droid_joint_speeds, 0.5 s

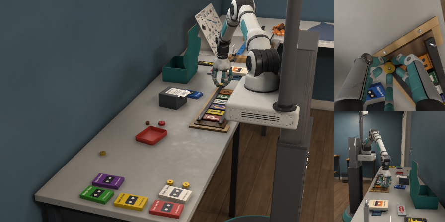R joints 62 59 72 0 49 -156, 368 -574 55, 0 1 -100, -7 100 1, 35, tips 0 -25 146, 23 -7 146, 15 21 147, -15 21 147, -24 -8 147. Torso joints 733. Base. Camera -227 1961 1078, 31 -85 -42, -94 -34 -1

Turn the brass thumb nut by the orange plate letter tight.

[0.00, 0.00, 0.00, -0.01, -0.01, -0.22, 0.95, 0.000, 0.017, 0.000, -0.015, 0.005, 0.000, -0.008, -0.010, 0.000, 0.009, -0.012, 0.000, 0.017, 0.006, 0.000, 0.000, 0.000, 0.000, 0.000]
